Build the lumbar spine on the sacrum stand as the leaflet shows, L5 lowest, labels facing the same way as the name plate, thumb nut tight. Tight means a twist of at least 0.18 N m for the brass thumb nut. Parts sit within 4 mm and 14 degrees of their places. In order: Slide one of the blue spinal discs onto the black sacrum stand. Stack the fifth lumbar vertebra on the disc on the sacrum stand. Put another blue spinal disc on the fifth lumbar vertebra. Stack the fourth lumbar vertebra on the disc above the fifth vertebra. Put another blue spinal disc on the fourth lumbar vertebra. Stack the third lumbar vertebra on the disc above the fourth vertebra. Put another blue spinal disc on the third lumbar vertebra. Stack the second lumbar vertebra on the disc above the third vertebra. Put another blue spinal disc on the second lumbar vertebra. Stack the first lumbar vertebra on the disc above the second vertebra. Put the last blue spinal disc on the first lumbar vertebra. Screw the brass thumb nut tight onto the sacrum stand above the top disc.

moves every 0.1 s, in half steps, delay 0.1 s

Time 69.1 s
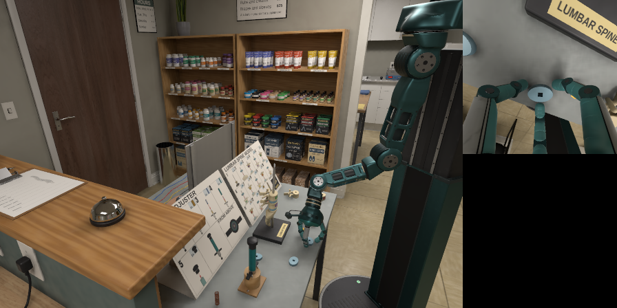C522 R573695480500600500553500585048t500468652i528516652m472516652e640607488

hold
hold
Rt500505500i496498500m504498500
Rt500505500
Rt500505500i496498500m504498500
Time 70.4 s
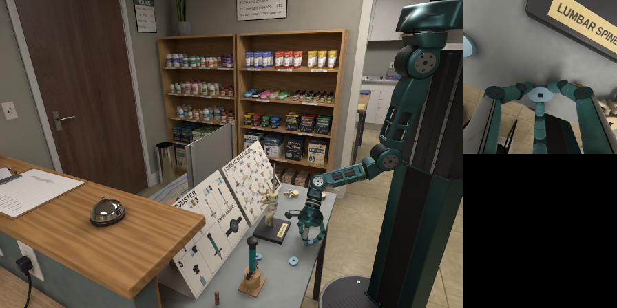C522 R572695480499600500553501585033t500477652i521512652m477513652e640607488

hold
R504498501
R504488501
R500462500
R498434501t500506498i492496497m510495497
R497408503500502500500t500504498i493497497m508496497
R494396506500504500500t500505498i492496497m509495497
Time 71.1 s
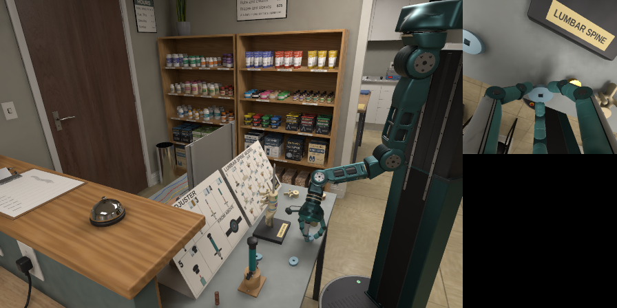C522 R572685480499600500553500585033t500477652i521512652m477514652e645608487

R488390508500508500500t500506497i491496496m510494496
R485388512499508498500t500507497i490495496m511494496
R484388514499510498500i490495495
R480388516499510498500i490496496
R478390516501512497500i490496496
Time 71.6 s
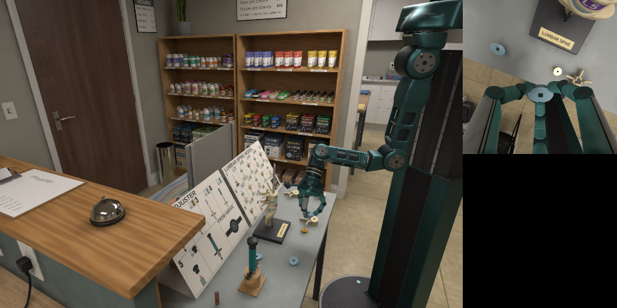C522 R569657483499600500559501581032t500477652i521512652m477513652e644607488

R474390518502512499500i490496496m512494495
R471392519500514500500i490496496
R466394523499516498500i490496496
R458396526499516498500i490496496
R453402528499516498500i490496496
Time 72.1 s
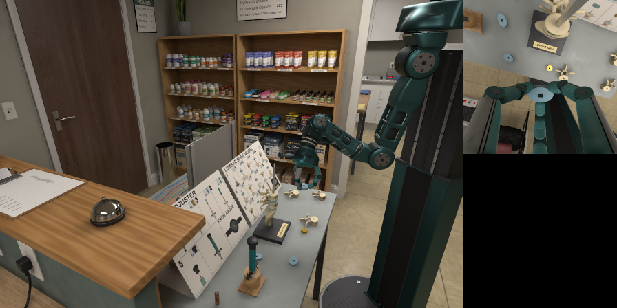C522 R563631487499600500567501574032t500477652i521512652m477513652e632606490

R442412533502518499500t500504499i493498498m508496497
R432424537502520499500i493498498m508496497
R431450533500518500500i493498498m508496497
R437474527500514500500i492498497m508496497
R454490521500510500500t500505498i492498497m509496497
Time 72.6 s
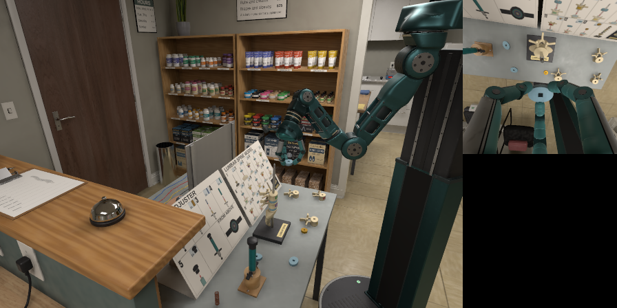C522 R548610496500600500578500562033t500477652i521512652m477513652e609597496

R471496513t500506498i491498497m509495497
R487500505501502502500i491498497
R496500501i491498497
Rt500505498i491498497m510495496
Ri491498497m510495496
